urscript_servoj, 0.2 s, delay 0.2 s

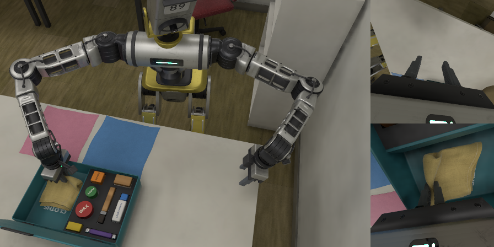R joints 89 65 -103 95 -92 75 -51, 448 -359 43, 2 0 -100, 99 -15 2, 10. L joints 71 68 -67 100 101 -87 -62, 430 291 133, -1 -34 -94, 100 -5 1, 52. Torso joints 329. Base. Camera 920 132 1132, -57 -5 -82, -8 100 0
servoj([1.5493, 1.1324, -1.8054, 1.6571, -1.6101, 1.3024, -0.8887]) # right
rq_move(233) # right
servoj([1.2399, 1.1820, -1.1647, 1.7496, 1.7684, -1.5159, -1.0738]) # left
rq_move(135) # left
set_torso([0.329])
set_base([0.000, 0.000, 0.0000])

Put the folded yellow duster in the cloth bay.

servoj([1.5363, 1.1285, -1.8108, 1.6557, -1.6096, 1.3007, -0.8860]) # right
rq_move(239) # right
